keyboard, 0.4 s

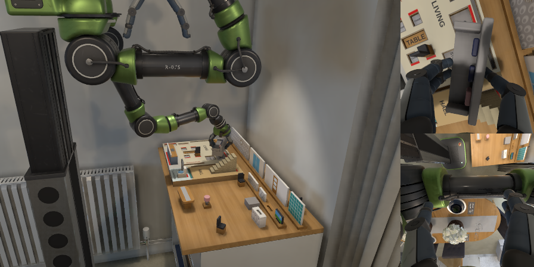R -107 46 794, 0 100 0, 97 0 23, 126, tips 0 -75 146, 12 74 147, -12 74 147. L 111 670 1489, -4 93 36, 97 12 -20, 49, tips 0 33 145, 12 -33 146, -12 -33 147. Base. Camera 1636, 0 37 93, 100 -1 0

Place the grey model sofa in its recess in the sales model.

L> d3 f33 w54 q18 x15
